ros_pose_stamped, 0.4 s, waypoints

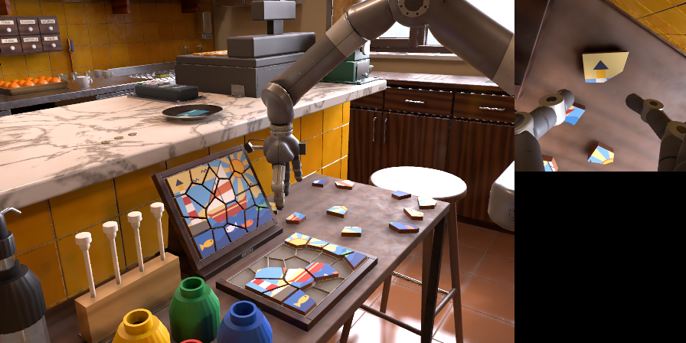R 680 132 51, 0 -1 -100, 46 -89 1, 67, tips 0 -46 176, 30 124 158, 0 44 178, -30 119 162. Base. Camera -15 1039 517, 62 -71 -33, -76 -65 -3
pose: {position: {x: 0.6798, y: 0.1321, z: 0.0511}, orientation: {x: 0.971, y: 0.239, z: -0.003, w: 0.006}}
gripper: {position: 0.0672}
thumb: {thumb_x: 0.0000, thumb_y: -0.0464, thumb_z: 0.1759}
index: {index_x: 0.0303, index_y: 0.1240, index_z: 0.1577}
middle: {middle_x: 0.0000, middle_y: 0.0441, middle_z: 0.1780}
ring: {ring_x: -0.0303, ring_y: 0.1191, ring_z: 0.1619}
base: {forward: 0.0000, left: 0.0000, turn_left: 0.000}

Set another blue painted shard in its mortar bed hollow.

pose: {position: {x: 0.7112, y: 0.1442, z: 0.0467}, orientation: {x: 0.966, y: 0.259, z: 0.000, w: 0.001}}
gripper: {position: 0.0680}
thumb: {thumb_x: 0.0000, thumb_y: -0.0469, thumb_z: 0.1760}
index: {index_x: 0.0303, index_y: 0.1247, index_z: 0.1570}
middle: {middle_x: 0.0000, middle_y: 0.0444, middle_z: 0.1780}
ring: {ring_x: -0.0303, ring_y: 0.1227, ring_z: 0.1587}
